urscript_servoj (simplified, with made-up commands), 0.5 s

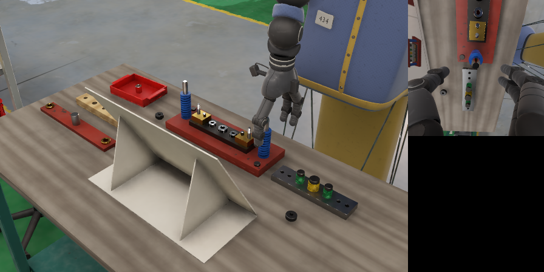R joints 119 14 -105 124 -69 20 18, 541 66 980, -1 -1 -100, -100 -3 1, 110, tips 0 -70 177, 15 62 178, -15 62 178. Torso joints 605. Camera 1372 627 1651, -58 -57 -58, -70 72 -1
servoj([2.0798, 0.2502, -1.8269, 2.1647, -1.2056, 0.3474, 0.3055])
rq_move(71)
set_thumb([0.000, -0.070, 0.177])
set_index([0.015, 0.062, 0.178])
set_middle([-0.015, 0.062, 0.178])
set_torso([0.605])

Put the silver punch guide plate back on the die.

servoj([2.0209, 0.0438, -1.8293, 1.9717, -1.1856, 0.3241, 0.3256])
rq_move(102)
set_thumb([0.000, -0.062, 0.176])
set_index([0.015, 0.059, 0.178])
set_middle([-0.015, 0.059, 0.178])
